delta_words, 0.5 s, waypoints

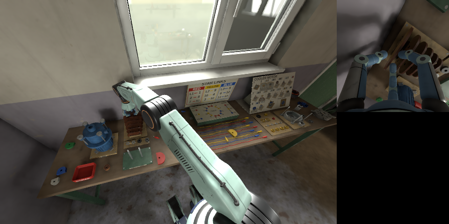R -271 600 574, -6 98 21, 23 22 -95, 29, tips 0 -23 147, 19 12 146, -19 12 146. Base. Head -26 46. Camera 1427, 0 72 70, 100 0 0

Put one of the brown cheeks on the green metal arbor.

R down 10 near 2 tipaway 0 close 9t500506499i497498500m503498500 B500500500
